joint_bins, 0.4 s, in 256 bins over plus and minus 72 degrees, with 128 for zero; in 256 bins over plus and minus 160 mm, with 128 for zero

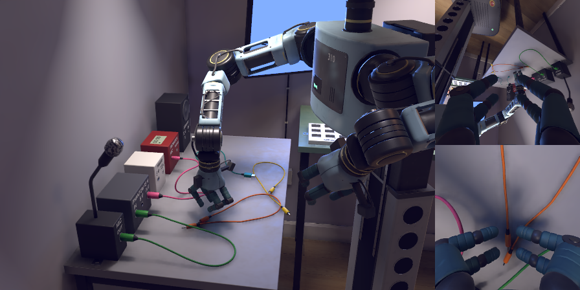R joints 72 27 -107 97 70 -68 -46, 407 -71 30, 0 0 -100, -53 85 0, 22, tips 18 -19 108, 19 19 108, -19 20 108, -19 -19 108. L joints 66 132 -76 137 -39 69 2, 248 313 294, 11 -66 -74, 99 17 0, 31, tips 19 24 131, 19 -23 131, -19 -23 131, -19 24 131. Torso joints 749. Base. Camera 556 1006 717, -14 -90 -41, -99 17 -2

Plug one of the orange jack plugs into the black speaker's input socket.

123 125 126 120 125 133 125 39 128 128 128 128 128 129 128 128 128 128 128 129 128 128 128 128 128 128 128 70 128 128 128 128 128 128 128 128 128 128 128 128 128 128 128 128
